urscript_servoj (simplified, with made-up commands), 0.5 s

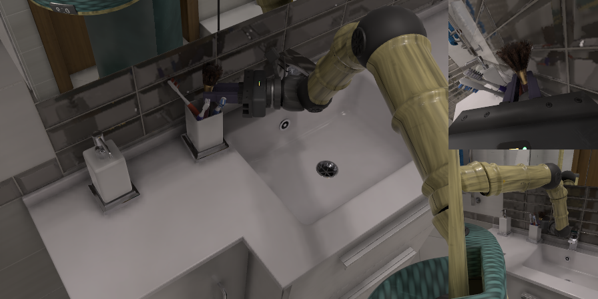R joints 70 77 4 76 -81 -78 33, 493 -491 141, 99 13 -6, 12 -99 -12, 17. Torso joints 850. Camera 322 231 833, 12 -63 -76, -98 -19 0
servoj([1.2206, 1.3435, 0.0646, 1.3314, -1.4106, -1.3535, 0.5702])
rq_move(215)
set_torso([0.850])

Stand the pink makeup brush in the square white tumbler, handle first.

servoj([1.2230, 1.3427, 0.0632, 1.3324, -1.4125, -1.3560, 0.5707])
rq_move(183)
